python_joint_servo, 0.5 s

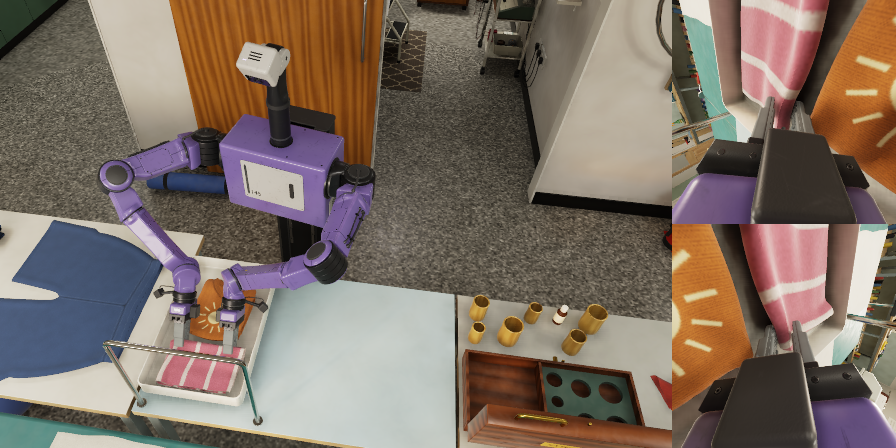R joints 101 36 42 113 -143 -52 30, 538 -141 841, 65 13 -75, 74 15 66, 25. L joints 91 7 56 99 -111 -88 60, 508 6 841, 65 13 -75, -73 -16 -66, 27. Torso joints 784. Base. Camera 1126 549 2215, -64 -22 -73, -34 94 1
right.servo_j([1.768, 0.629, 0.725, 1.969, -2.496, -0.902, 0.528])
right.gripper.move(0.025)
left.servo_j([1.584, 0.119, 0.975, 1.728, -1.934, -1.540, 1.041])
left.gripper.move(0.027)
torso.move(0.784)
base.move(0.000, 0.000, 0.000)

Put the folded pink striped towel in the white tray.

right.servo_j([1.902, 0.699, 0.695, 2.123, -2.396, -0.945, 0.491])
left.servo_j([1.667, 0.141, 1.022, 1.859, -1.816, -1.628, 1.090])
torso.move(0.785)
